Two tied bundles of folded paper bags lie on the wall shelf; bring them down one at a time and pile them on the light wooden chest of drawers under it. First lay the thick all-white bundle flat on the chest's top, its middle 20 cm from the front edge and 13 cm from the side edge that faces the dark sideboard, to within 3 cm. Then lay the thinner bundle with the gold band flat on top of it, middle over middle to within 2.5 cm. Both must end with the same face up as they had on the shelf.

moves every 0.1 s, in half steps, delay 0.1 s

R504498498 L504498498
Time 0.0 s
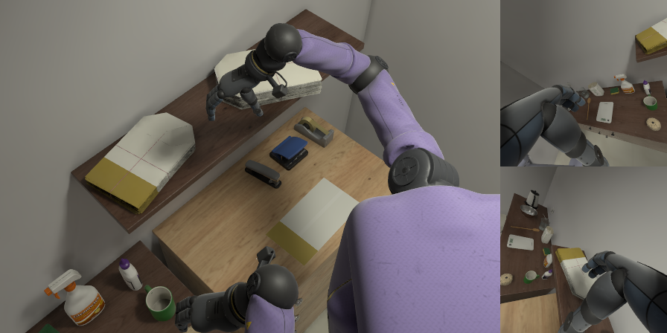C554 R485708434500600500400500500082t517489604i526592607m507592607e561709462 L476715324500600500600500499083t517511604i526408607m507408607e501679247

Rt509506502i500503499m500503499
Rt536528499i500511497m500511497
Rt550554486i500527488m500527488
Rt539573469i500527486m500527486
Rt503575459i500522486m500522486
Rt484552469i500511491m500511491
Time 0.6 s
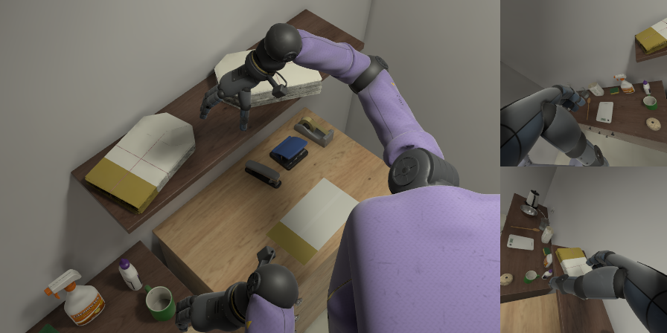C554 R485708434500600500400500500063t568536594i526615597m507615597e561709462 L476715324500600500600500499083t517511604i526408607m507408607e501679247

Rt483524486i500508492m500508492
Rt492506497i500502498m500502498
Ri500488509m500488509
Rt502497502i500468516m500468516
Rt504496503i500460513m500460513
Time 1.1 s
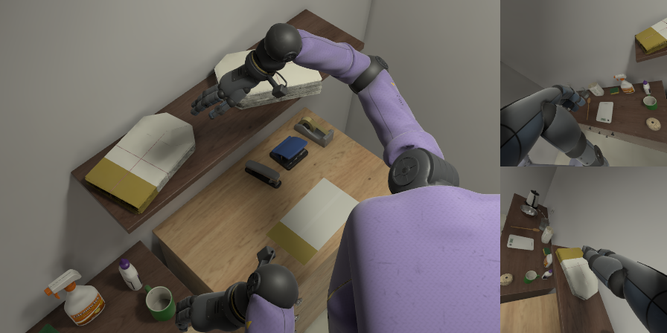C554 R485708434500600500400500500023t555585565i526624590m507624590e561709462 L476715324500600500600500499083t517511604i526408607m507408607e501679247

Ri500467506m500467506
Rt503498501
Ri500490498m500490498
hold
Ri500497499m500497499
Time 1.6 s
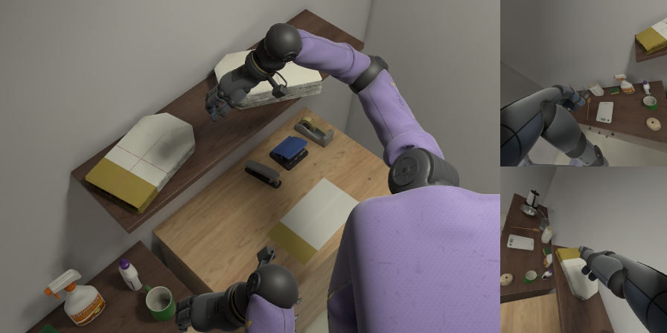C554 R485708434500600500400500500000t559582568i526581603m507581603e561709462 L476715324500600500600500499083t517511604i526408607m507408607e501679247

R507500505502504502500
R508504517502508504500
R511512531505514506500
R515520547507522507500
R519528560507526507500
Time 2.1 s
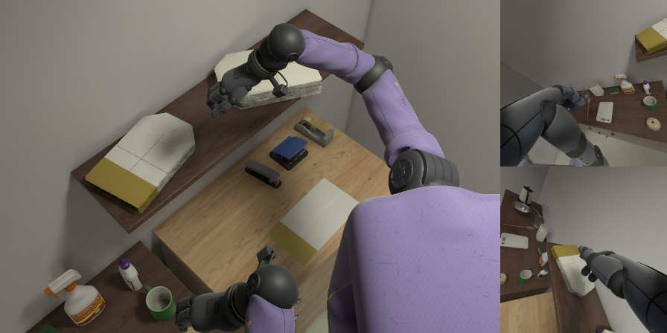C554 R486709439497600502400497506000t559582567i526578602m507578602e564711462 L476715324500600500600500499083t517511604i526408607m507408607e501679247

R520532570507530509500
R522534576509534509500
R524532578511536509500
R523532580511536511500
R521534580511536511500
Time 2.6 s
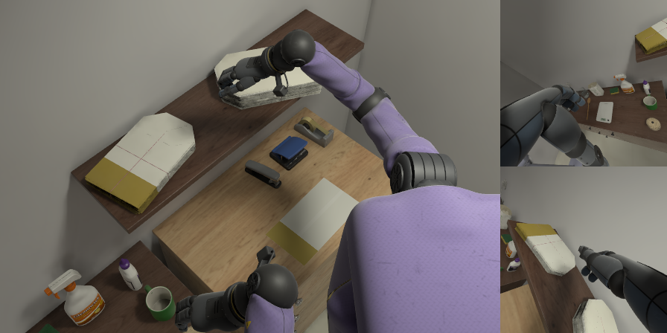C554 R490718459490599510407487534000t559581567i526578602m507578602e567732458 L476715324500600500600500499083t517511604i526408607m507408607e501679247

R520534578511536509500
R520534578511536511500
R520534578511536511500
R520534576511534511500
R520532576511534511500
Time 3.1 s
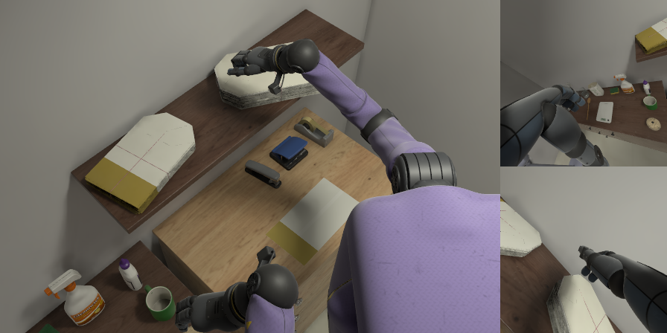C554 R494728482485596523426474562000t559581567i526578602m507578602e572744452 L476715324500600500600500499083t517511604i526408607m507408607e501679247

R520532576509536511500e500528482
R520534576509536511500
R518534576511534511500
R518534576511534509500
R518532573509532509500
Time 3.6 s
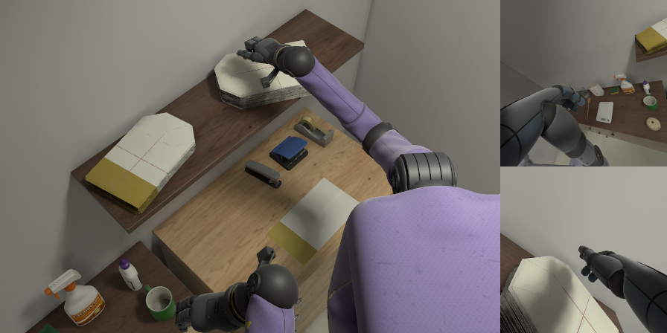C554 R498738505485592536454461579000t559581567i526578602m507578602e573751447 L476715324500600500600500499083t517511604i526408607m507408607e501679247

R517526563509530509500
R513518545507522507500
R509510527505512506500
R505502510
R504498500502502500500
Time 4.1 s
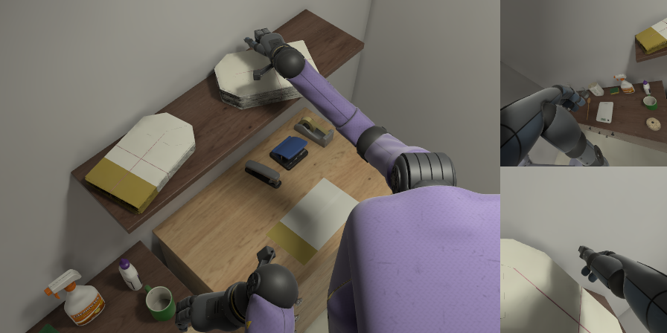C554 R501745521488589545476454585000t559581567i526578602m507578602e570753446 L476715324500600500600500499083t517511604i526408607m507408607e501679247

hold
hold
hold
hold
R504494496
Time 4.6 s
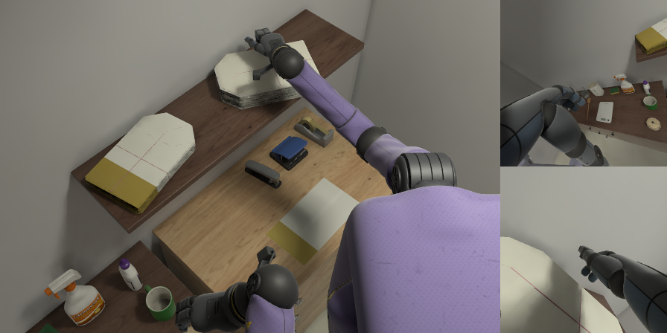C554 R501745522488588546477453585000t559581567i526578602m507578602e570753446 L476715324500600500600500499083t517511604i526408607m507408607e501679247

R505492493
hold
hold
hold
R501500506
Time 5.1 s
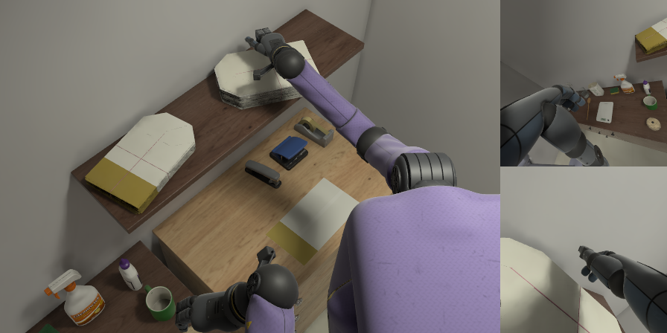C554 R502745521488588546477453585000t559581567i526578602m507578602e570753446 L476715324500600500600500499083t517511604i526408607m507408607e501679247

R498506518500502502500
R495514531
R492522539500502500500
R494530535
R498534520500502500500
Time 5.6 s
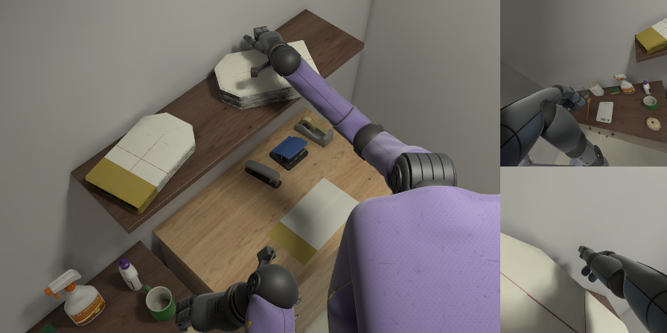C554 R500749528488588545478453586000t559581567i526578602m507578602e567751447 L476715324500600500600500499083t517511604i526408607m507408607e501679247

R502534504e500504496
R505526489
R509514471
R513504454
R518498440
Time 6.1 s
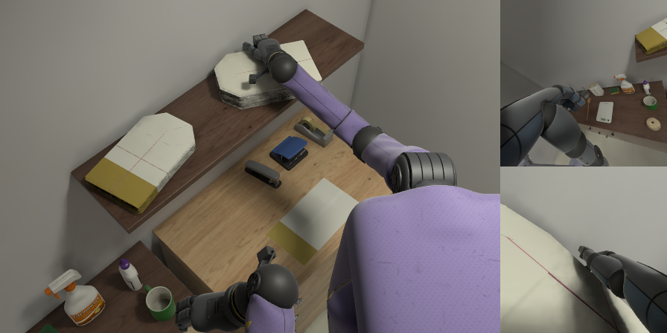C554 R500757528489588545479453586000t559581567i526578602m507578602e568753445 L476715324500600500600500499083t517511604i526408607m507408607e501679247

R519498430
R519496430502502500500
R517492438e522520478
R512478459506500501500
R507464475510500503500i500499500m500499500
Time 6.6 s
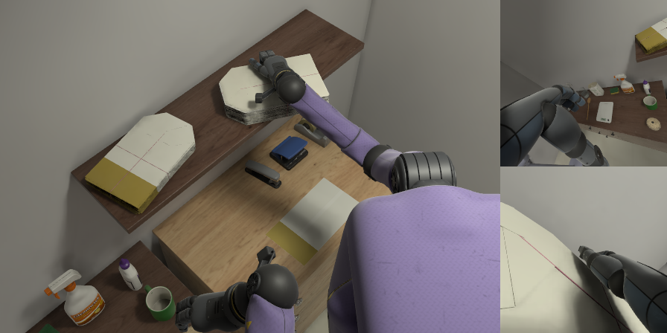C554 R504757512489588546479453586000t559581567i526579602m507579602e575761437 L476715324500600500600500499083t517511604i526408607m507408607e501679247

R509458469519500504500
R511458453529500505500
R517470430533500507500
R523482413537500508500e544536443
R524488405539498508500e551534436
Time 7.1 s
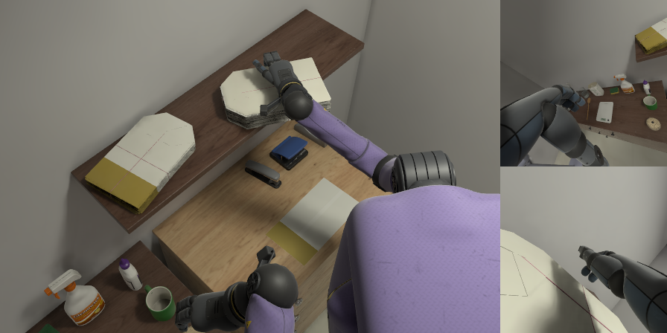C554 R507748500485576563482435574000t559581567i526578602m507578602e581766431 L476715324500600500600500499083t517511604i526408607m507408607e501679247

R524492405537498508500e547530431
R521502415537500508500e543524429
R518512426539500508500e541518431
R514524442539500508500e536512440
R511534457537500506500e529506455
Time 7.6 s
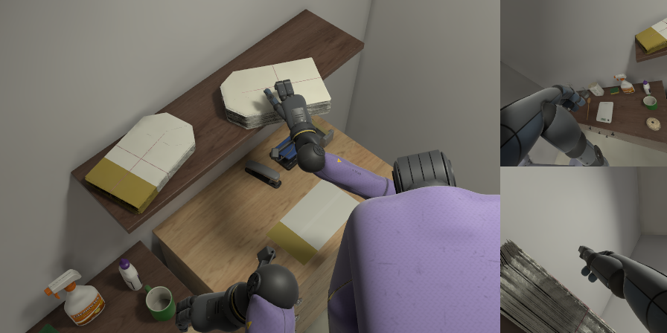C554 R512747477479547586489412546000t559581567i526578602m507578602e595774412 L476715324500600500600500499083t517511604i526408607m507408607e501679248

R510538465537500506500e523500471
R509536469535500506500
R507526475525498505500
R504514483517498504500
R503506492
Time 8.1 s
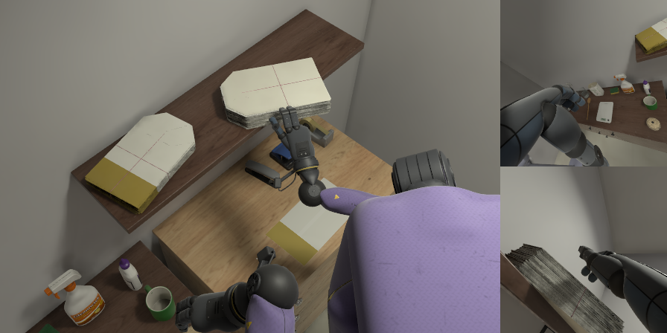C554 R515756468477518596496402517000t559581567i526578602m507578602e601774405 L476715324500600500600500499083t517511604i526408607m507408607e501679248

hold
hold
hold
hold
hold
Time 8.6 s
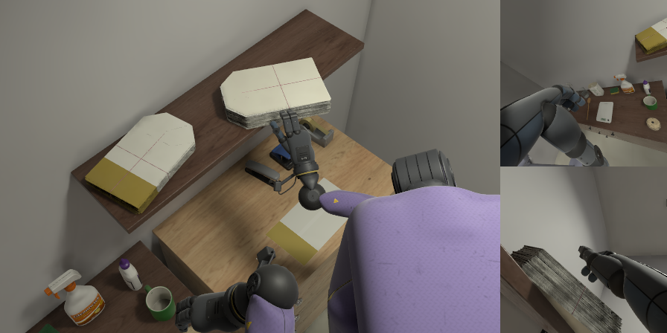C554 R515757467477514596497401514000t559581567i526578602m507578602e601774405 L476715324500600500600500499083t517511604i526408607m507408607e501679248

hold
hold
Rt503496503i500501500m500501500
Rt510478515i500504502m500504502
Rt503451530i500509504m500509504
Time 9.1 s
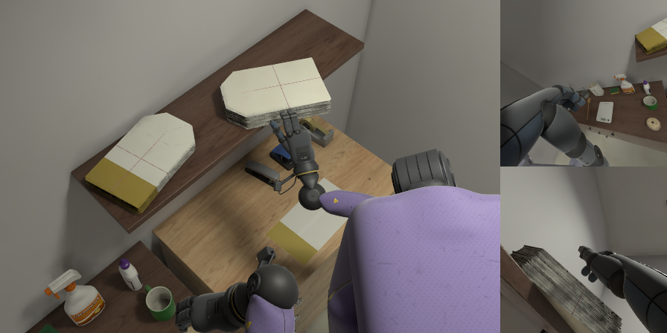C554 R515757468477514596497401514000t560581568i526578602m507578602e601774405 L476715324500600500600500499083t517511604i526408607m507408607e501679248

Rt477429535i500509504m500509504
Rt451428523i500510503m500509503
Rt459451509i500506501m500506501
Rt472474498
Rt489489497
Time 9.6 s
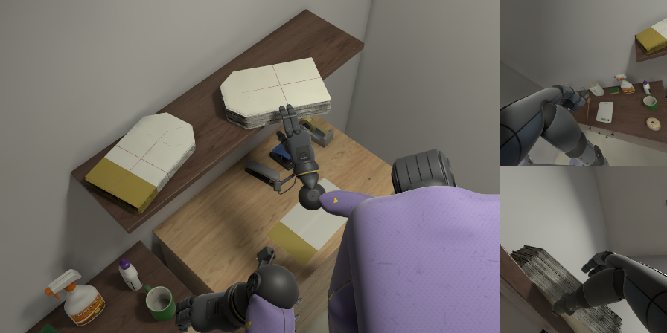C554 R515757468477514596496401514076t529500607i526591607m507591607e601774405 L476715324500600500600500499083t517511604i526408607m507408607e501679248

Rt493495498
R502498504
R501498510
R498496518
R495496531
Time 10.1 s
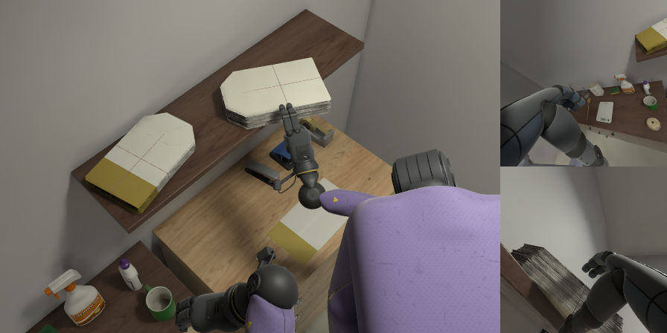C554 R514757469477514596496401514082t517489604i526592606m507592606e601774406 L476715324500600500600500499083t517511604i526408607m507408607e501679248

R492496537500498500500
R492498539
R495498533
R498498522500498502500
R499496512
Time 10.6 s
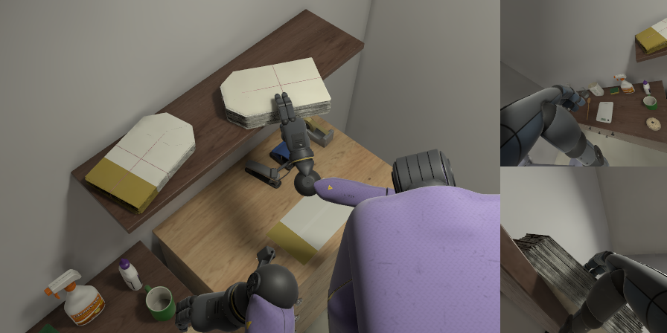C554 R512758479476514596496401514082t516489604i526592606m507592606e598773411 L476715324500600500600500499083t517511604i526408607m507408607e501679248

R500496502500500500500
R502496498
hold
hold
Rt500502501i500499500m500499500
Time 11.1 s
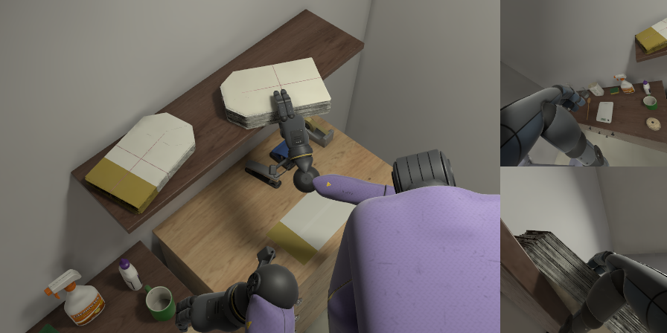C554 R511757480475514596497401514082t516489604i526592606m507592606e597773413 L476715324500600500600500499083t517511604i526408607m507408607e501679248

Rt500511502i500495500m500495500
hold
Rt500508501i500495500m500495500
Rt500504500i500495500m500495500
Rt500504500i500495500m500495500
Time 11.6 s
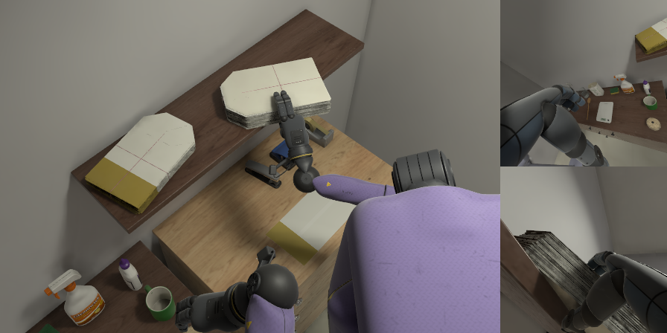C554 R511757480475514596496401514072t516499606i526587606m507587606e597773413 L476715324500600500600500499083t517511604i526408607m507408607e501679248

Ri500495500m500495500
Rt500504500i500495500m500495500
Rt500504500i500495500m500495500
Rt500504500i500495500m500495500
Rt500504500i500495500m500495500
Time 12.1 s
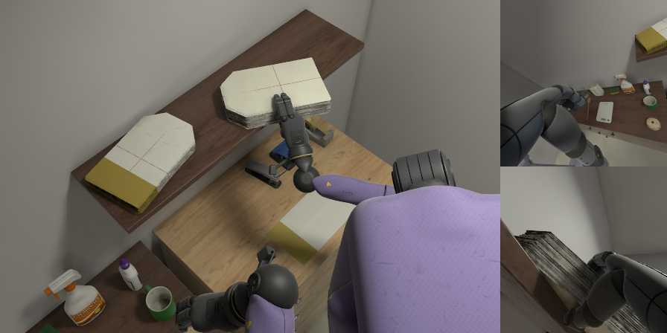C554 R511757480475514596496401514060t517504606i526580606m507580606e597773413 L476715324500600500600500499083t517511604i526408607m507408607e501679248

Rt500504500i500499500m500495500
Rt500499500m500499500
Rt501513499i500490499m500495500
Rt502527496i500480497m500489499
Rt503535492i500474495m500486499
